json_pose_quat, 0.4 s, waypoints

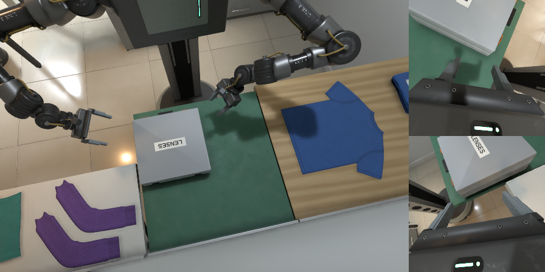R 346 -382 127, 18 69 -70, 97 -26 0, 110. L 338 97 117, 11 -57 -82, -98 -21 1, 71. Base. Camera 731 -36 1008, -29 6 -96, 22 97 -1
{"right": {"position": [0.346, -0.382, 0.127], "rotation": [0.239, -0.730, -0.560, -0.309], "gripper": 0.110}, "left": {"position": [0.338, 0.097, 0.117], "rotation": [0.193, 0.742, -0.599, 0.233], "gripper": 0.071}, "base": [0.000, 0.000, 0.000]}

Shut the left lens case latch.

{"left": {"position": [0.355, 0.116, 0.124], "rotation": [0.192, 0.744, -0.595, 0.234], "gripper": 0.110}}
